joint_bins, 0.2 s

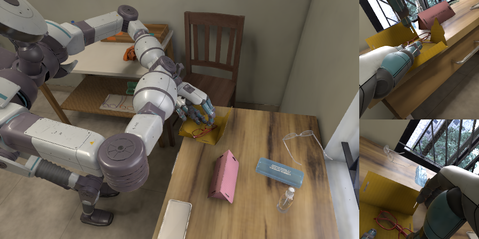R joints 122 21 -93 111 41 -114 114, 738 13 854, 19 -15 -97, 81 -53 24, 68, tips 21 12 153, 30 99 155, 6 103 154. L joints 109 66 -101 124 36 -25 54, 637 130 709, 10 -31 -95, -80 55 -26, 35, tips 73 -128 91, 37 -178 119, 6 -189 126. Torso joints 292. Base. Camera 766 -667 1548, -12 69 -71, 99 8 -10

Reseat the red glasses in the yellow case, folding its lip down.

150 115 101 119 166 126 168 113 128 132 128 128 126 128 128 123 128 128 128 128 127 128 128 128 42 128 128 128 128 128 128 128 128 128 129 128 128 128
